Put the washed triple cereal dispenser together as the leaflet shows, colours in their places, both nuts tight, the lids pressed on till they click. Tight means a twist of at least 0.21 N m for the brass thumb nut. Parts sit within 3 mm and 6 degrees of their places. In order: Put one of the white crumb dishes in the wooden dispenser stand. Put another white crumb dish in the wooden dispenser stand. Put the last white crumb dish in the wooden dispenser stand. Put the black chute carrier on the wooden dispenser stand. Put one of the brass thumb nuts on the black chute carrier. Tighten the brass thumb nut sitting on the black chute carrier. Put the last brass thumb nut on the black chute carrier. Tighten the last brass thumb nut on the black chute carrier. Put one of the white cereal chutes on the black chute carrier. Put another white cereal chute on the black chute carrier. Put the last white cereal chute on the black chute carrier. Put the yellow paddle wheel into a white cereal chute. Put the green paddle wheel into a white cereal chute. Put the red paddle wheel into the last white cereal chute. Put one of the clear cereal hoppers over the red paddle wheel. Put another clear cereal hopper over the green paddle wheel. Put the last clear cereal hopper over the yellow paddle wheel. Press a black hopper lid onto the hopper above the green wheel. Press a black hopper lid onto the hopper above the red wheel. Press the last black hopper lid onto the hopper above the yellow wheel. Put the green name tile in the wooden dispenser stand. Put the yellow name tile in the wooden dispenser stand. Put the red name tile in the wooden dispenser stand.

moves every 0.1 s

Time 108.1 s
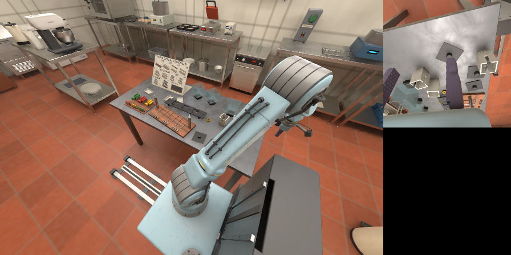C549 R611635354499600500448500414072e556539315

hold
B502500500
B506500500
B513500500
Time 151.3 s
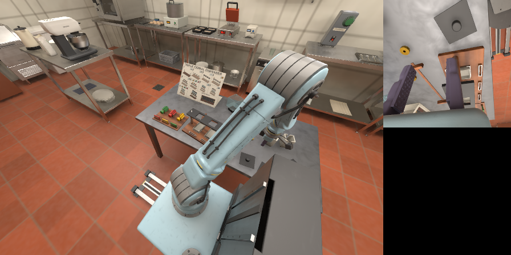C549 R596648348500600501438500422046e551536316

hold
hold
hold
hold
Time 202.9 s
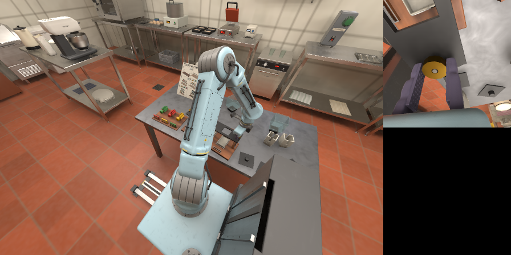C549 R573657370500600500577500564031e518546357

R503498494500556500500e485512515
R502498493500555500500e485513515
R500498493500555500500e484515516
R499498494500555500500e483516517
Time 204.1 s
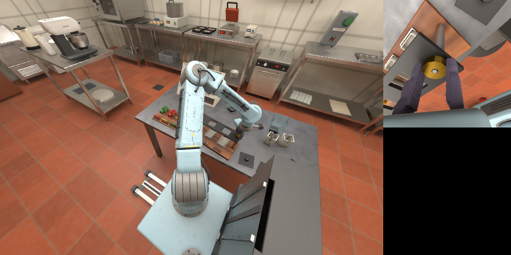C549 R571657364500600500532500405031e501565374

hold
R500498500500500500515
R500498500500499500513
hold
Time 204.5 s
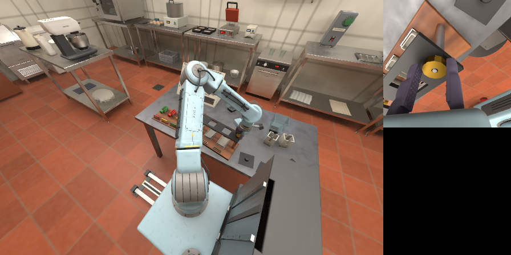C549 R571657364500600500532500405042e501565374

hold
R500500500
R501500498
R501500496500497500500
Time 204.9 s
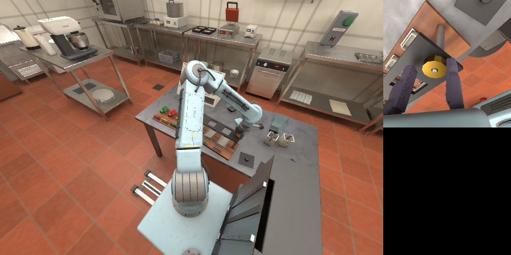C549 R572656364500600500532500405044e501565374

R503501497500486500500
R505501501500472500500
R506500504500458500500
R506500506500448500500
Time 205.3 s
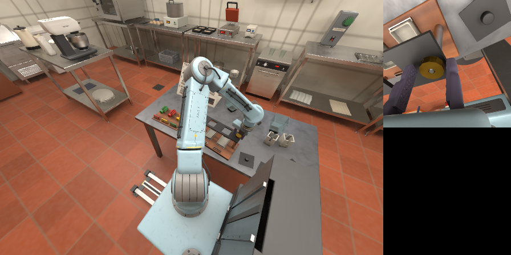C549 R573657364500600500573500432044e506560370

R506500508500444500500
R505500509499444500500
R502499509499444500500
R500499510500444500500e518482480
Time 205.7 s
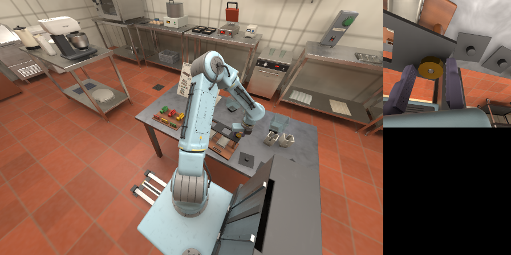C549 R575657368500600500600500510044e513552363

R498500509500444500500
R496500509500444500500
R493500508500444500500
R492500506500445500500
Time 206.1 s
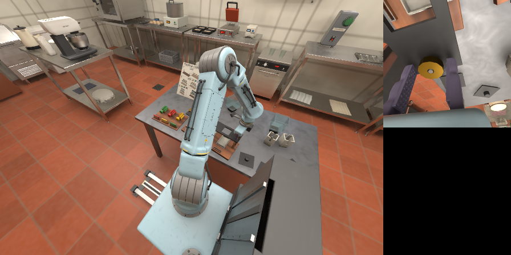C549 R573657372500600501559499581044e520546355

R491500505499444500500
R491500503499444500500
R490500501500445500500
R490500498500445500500
